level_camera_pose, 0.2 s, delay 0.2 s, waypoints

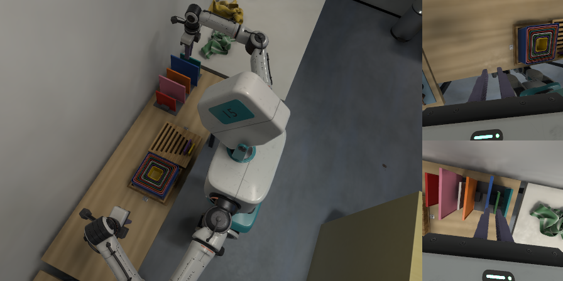R -7 1110 1007, -6 100 2, 38 1 93, 16. L -206 1084 155, 8 98 19, 38 -21 90, 24. Base. Camera 2172, 9 90 43, 99 -10 0
R498778502494600502538501593016 L449771289508598519538479590024 B500500500

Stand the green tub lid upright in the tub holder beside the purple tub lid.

R498777506493600503543500590016 L448771289508598520538479590024
